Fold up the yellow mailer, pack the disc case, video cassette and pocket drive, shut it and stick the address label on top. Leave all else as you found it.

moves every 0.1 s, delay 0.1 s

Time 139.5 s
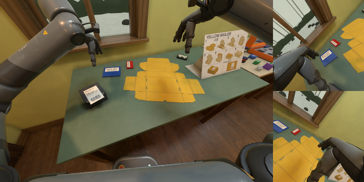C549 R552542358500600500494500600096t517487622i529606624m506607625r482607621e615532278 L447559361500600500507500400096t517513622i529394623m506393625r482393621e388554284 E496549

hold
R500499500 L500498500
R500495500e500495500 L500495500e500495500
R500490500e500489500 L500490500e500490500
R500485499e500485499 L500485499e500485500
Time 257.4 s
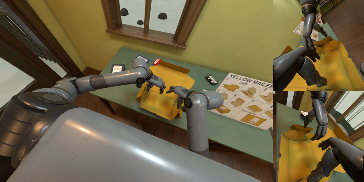C560 R558631311498600500470499595094t517493623i529603624m506604624r482603621e562619209 L528632329502600496400502505072t516497624i528409625m506409625r483409621e419592309 E521560

R488518495503517509500t500514500i499488500m500487500r501488500e492495472 L475504534482478497500t501513498i501491500m500486500r499489500
R488519493503517509500t500514500i499488500m500488500r501488500e484495472 L474504534482478497500i501492498r499493500
R487520492503516510500t500513500i499489500m500488500r501488500e481494472 L474505534482478497500t500503499r499494500
R486519490503516510500t500511500i499488500m500488500r501488500e482492472 L474505534481477497500
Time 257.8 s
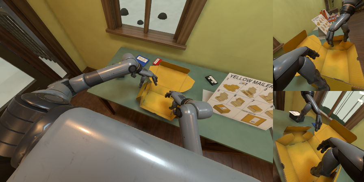C560 R553640308485599506496493600059t517512623i527587625m506588624r484587621e558617197 L518634343512595471404503472096t517512622i529397624m506393625r482396621e413591305 E521560

R486517488502517509500t500504500i499488500m500488500r501488500e482489472 L474505534482477497500
R486516486502517509500t500502500i499494500m500495500r500495500e485487472 L474505533482478497500
R485516484503517509500t500501500i500495500m500495500r500495500e486486471 L474506533482478497500
R485514482504517509500t500502500m500497500e484484470 L478511532482479496500
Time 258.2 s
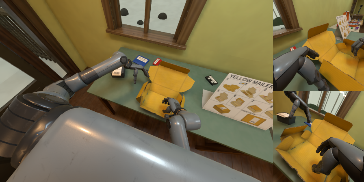C560 R546647303474595515523491597041t517519623i526576625m506576624r485576621e550612185 L507636357530583453420495440096t517513622i529396624m506393625r482393621e410591303 E521560

R486511480505517508500t500506499i500494499r500498500e479480470 L487520530481481494500
R489512481506515506500t500499500i500499500m500499500e476479474 L498530524483487492500
R493516488507511503500t500506499i500496499m500498499e477483482 L512537513489496491500
R497519494507507500500t500499500i500502500m500500501e479488492 L521537503495501492500
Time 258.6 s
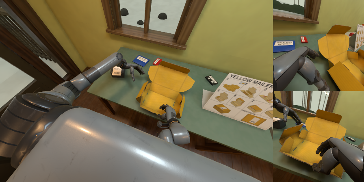C560 R540652296469590530546486588035t517521623i526572624m506573624r485573621e541604173 L503645369550564442435484426096t517513622i529396624m506393625r482393621e416594304 E521560

R500519498506505498500m500500501e483494498 L521531500498503493500
R501516499505503498500t500497501e488498501 L515522499499503495500
R500508500 L507510499
Rm500500499 L501502500
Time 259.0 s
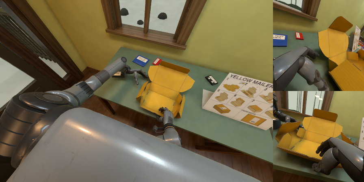C560 R540659295473588539551478583036t517521623i526573624m506573625r485573621e533601170 L511657368554556437430487429096t517513622i529396624m506393625r482393621e430599307 E521560

hold
hold
hold
hold
hold
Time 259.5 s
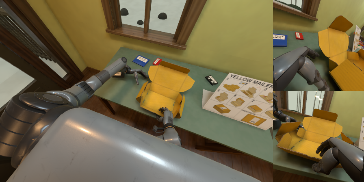C560 R540659295473588540551478583036t517520624i526573624m506573624r485573621e533601171 L511657368553557437430487429096t517513622i529396624m506393625r482393621e430599307 E521560

hold
R500499501t500505500i500497501m500496501r500495500
R499499502t500506500i500496501e505502501
R499499502i500495500m500495500r500495500
Rt500505500i499493500m500494500r500495500
Rt500504500i499493500m500494500r500495500
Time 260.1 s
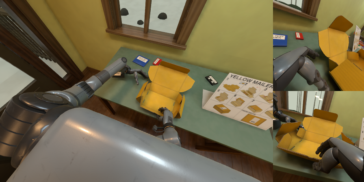C560 R540659296474588539551478583028t517525624i526570625m506569625r485569621e535601171 L511657369553557438431487429096t517513622i529396624m506393625r482393621e430599307 E521560

Rt500504500i499494500m500494500r500495500 L501500499499501500500
Rt500504500i499493500m500494500r500495500 L508500497499506501500
Rt500505500i499493500m500494500r500495500 L515500495498511503500
Rt500505500i499493500m500494500r500495500 L518500494498513504500
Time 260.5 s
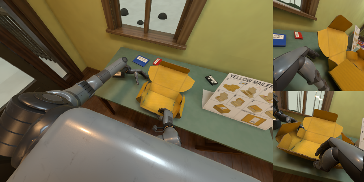C560 R540659296474588540551478583015t517530624i525562625m506562625r486563621e535601171 L512657368551556435428486432096t517513622i529396624m506393625r482393621e433599309 E521560

Rt500505500i499493500m500494500r500495500 L518500493498513503500
Rt500505499i499494499m500494499r500495500 L518499492498514503500
Ri500496498m500498499r500499499 L516499492498513504500
R501502500t501514495i499492496m500497498r500497499 L508497492497511506500
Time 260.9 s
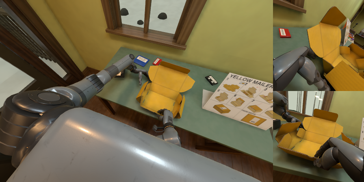C560 R540659296474588540551478583003t517534624i524553625m506555625r487558622e535601171 L519657364534556424417480449096t517513622i529397624m506393625r482393621e445594316 E521560

R501503502t502523491i499489495m500495497r500496498e507503502 L500496491497508507500
R502501505t503524489i499488494m500493496r500497499e513505503 L497496488497502507500
R504498508499499501500t503524490i499488494r500497499e521509505 L496497485497496507500
R506498511492496504500i499487494e550517513 L495497483497494507500
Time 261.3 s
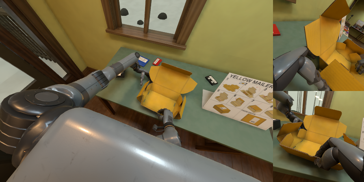C560 R540659297474588540551478583000t517537623i524550624m506554624r487556621e537603172 L521656360520555419414470459096t517513622i529396624m506393625r482393621e449592318 E521560

R507498514484492507500t503522491 L496497484496494506500
R507499514481490509500 L498497485496495506500i500497499
R505500513481490509500 L499498485497495505500i500497499
R503501510484492507500 L499498484499488504500
